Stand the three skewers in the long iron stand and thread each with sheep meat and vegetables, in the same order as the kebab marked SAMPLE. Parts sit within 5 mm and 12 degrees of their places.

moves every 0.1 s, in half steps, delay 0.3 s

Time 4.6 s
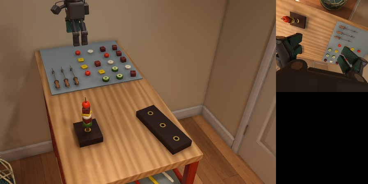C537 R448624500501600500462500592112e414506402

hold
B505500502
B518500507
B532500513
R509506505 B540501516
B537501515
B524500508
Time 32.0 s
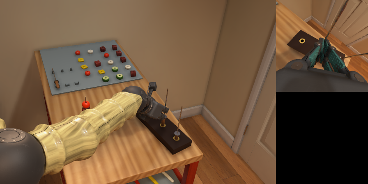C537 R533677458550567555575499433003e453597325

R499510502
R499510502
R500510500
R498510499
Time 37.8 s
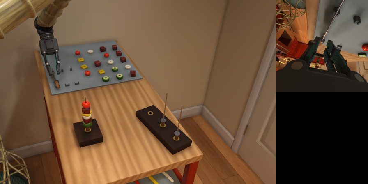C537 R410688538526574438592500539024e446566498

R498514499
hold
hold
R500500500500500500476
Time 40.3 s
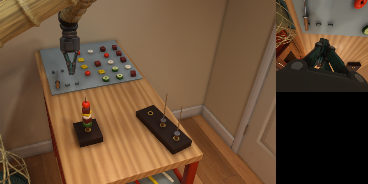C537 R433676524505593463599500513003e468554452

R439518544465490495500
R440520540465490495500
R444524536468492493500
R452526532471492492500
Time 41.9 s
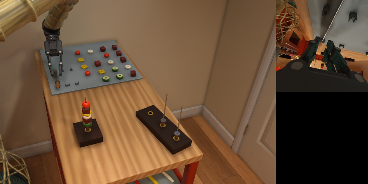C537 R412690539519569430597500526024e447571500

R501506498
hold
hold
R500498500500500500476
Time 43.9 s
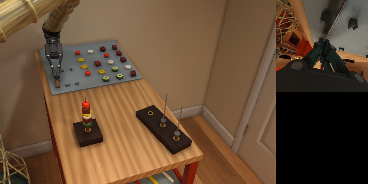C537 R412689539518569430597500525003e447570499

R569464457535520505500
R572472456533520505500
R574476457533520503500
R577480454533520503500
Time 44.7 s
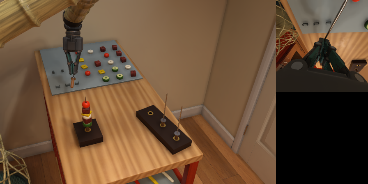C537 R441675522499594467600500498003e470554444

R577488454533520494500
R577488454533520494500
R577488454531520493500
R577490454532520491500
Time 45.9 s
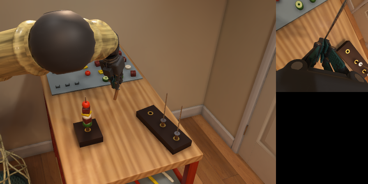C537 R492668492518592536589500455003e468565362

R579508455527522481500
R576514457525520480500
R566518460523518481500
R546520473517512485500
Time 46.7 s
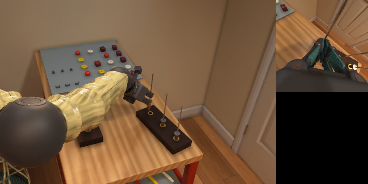C537 R519673475548568555575500434003e460590335

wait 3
R498498504
R498498506
hold
R500500500
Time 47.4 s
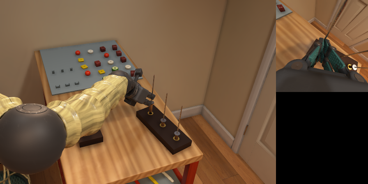C537 R520674475549567555575500434003e460591335

hold
hold
R498502499501500498500
R499506497
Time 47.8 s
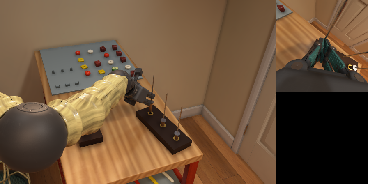C537 R520674475549567555575500434003e460591335

R499510497
R500512500
R499512502
R499510502
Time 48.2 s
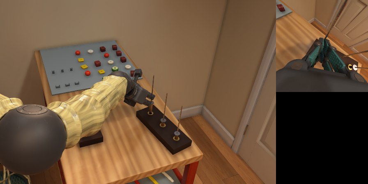C537 R520675474550567556575499434003e460592335

R499510502
R500510500
R500510500
R498510499
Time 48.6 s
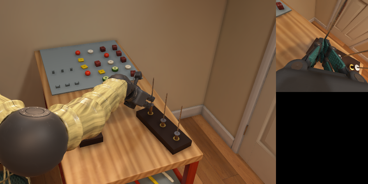C537 R520677475550567556575500434003e461593335

R497512501
R499512502
R499510502
R500508500
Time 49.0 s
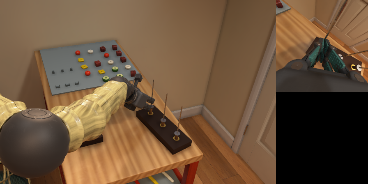C537 R520680474550567556575499434003e461595335

R498504499
hold
hold
hold
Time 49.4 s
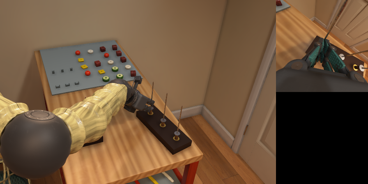C537 R520682475550567556575499434003e461596336

R499502502500502500518
hold
R499500502
hold
R492490493
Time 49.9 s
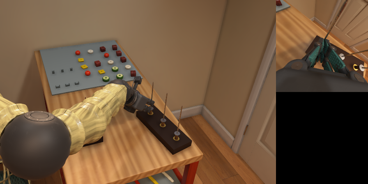C537 R520682474550566555574500433023e462596336

R482476482
R470462477
R462454487497502501500
R458460519496504505500
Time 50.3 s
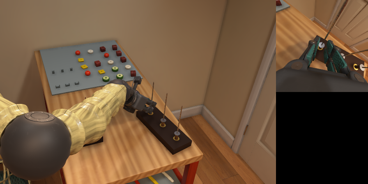C537 R518680473550566555574500433024e460596333

R456472564493506506500
R458484597493508508528
R462494610491510507500
R465498611493510508500
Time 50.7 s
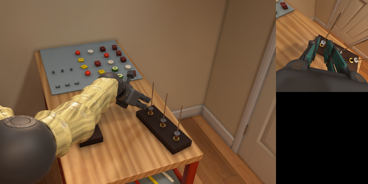C537 R511672474550568553573500432024e460591335

R468502610493510508500e561474631
R472506610493508508500
R473510610493508508500
R474512612493510508500
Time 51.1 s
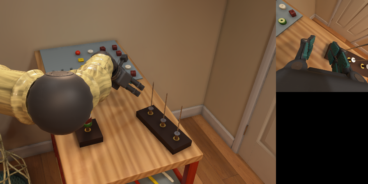C537 R503671497550574546568500427052e474583362

R474514612494510509500
R474518611494508509500
R476522607494508509500
R476526602495508507500
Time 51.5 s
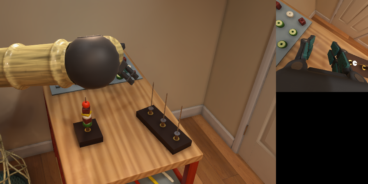C537 R497674524547580537562500421052e482579393

R476532596495508507500
R482532575496508505500
R490528546498504504500
R494516521499502502500
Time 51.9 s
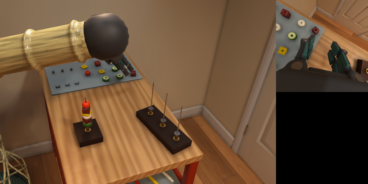C537 R492679543545584531558500418052e484581420

R495506507
hold
hold
hold
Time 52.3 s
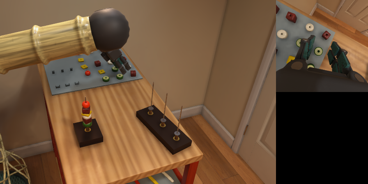C537 R490684552544585528555499416052e484583429

R501500498
R501500498
R502500496
hold
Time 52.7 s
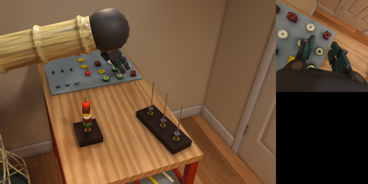C537 R490684553544585528555500416052e484583429

hold
hold
R499514502e504516502
R498528504
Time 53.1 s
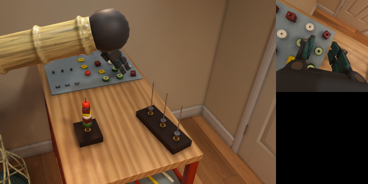C537 R490684552544585528555500416052e484583428

R499536502499500502500
R499534502
R497526501
R498514499
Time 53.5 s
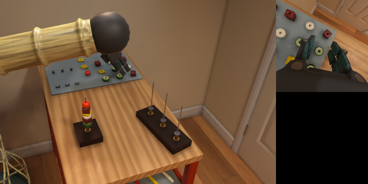C537 R490688552544585528555500416052e485587430

R500506500
hold
hold
R500498500500500500477
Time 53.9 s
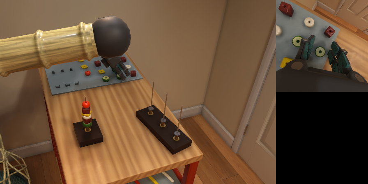C537 R490693552543586528555500416052e485589430

hold
R500500500
hold
hold
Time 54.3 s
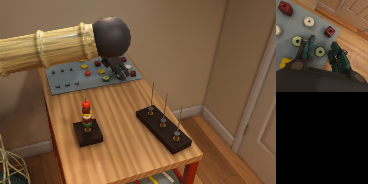C537 R490693552543586528555500416044e485589430

R500500500500500500493
hold
hold
hold
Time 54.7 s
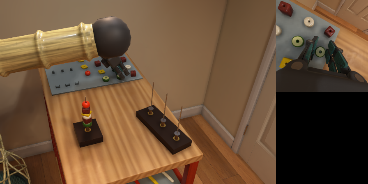C537 R490693552543586528555500416033e485589430

R497500501
hold
hold
R499500502
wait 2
R501478498
R502454494
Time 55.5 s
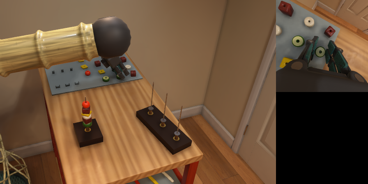C537 R490693553543586528555500416033e485589431

R512430477
R522418457
R532418442
R536426433
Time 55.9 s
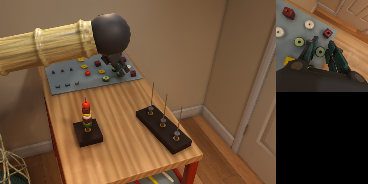C537 R491685550543586528555500416033e485584426

R538434427
R541440422
R544444419e485484403
R545446417
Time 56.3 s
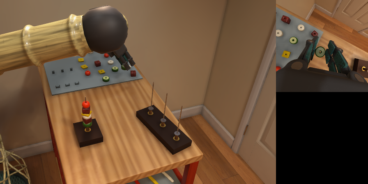C537 R499667535543586528555500416033e483574408

R545450417
R545452417
R544456414
R544458412
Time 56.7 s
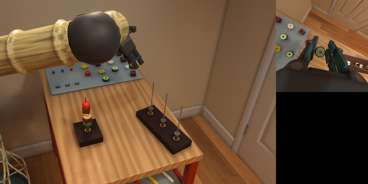C537 R508657519543586528555500416033e479571387

R546462413500500500500
R549466412e470514414
R549470412e470520419
R548474409
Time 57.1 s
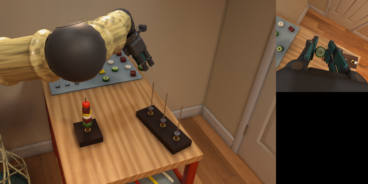C537 R517648500543586529555500417033e473570368

R549480407
R549488407
R544502414
R538514427
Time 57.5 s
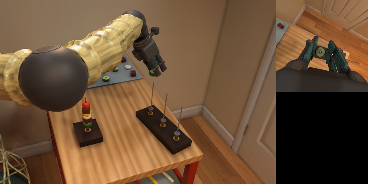C537 R528642480543586529555500417033e466575350

R527520450
R516520472
R506512490
hold
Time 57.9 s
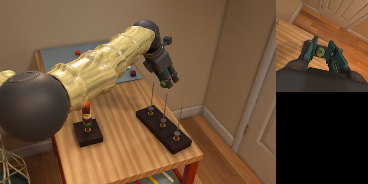C537 R536644464543586529555501417033e460580340

hold
R497498501
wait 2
R499498502
R498498504
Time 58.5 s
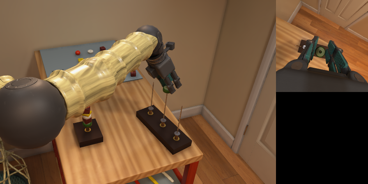C537 R537646463543586528555500416033e460581339

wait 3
R500508500
R500518500
R500526500
R499536502e506518500
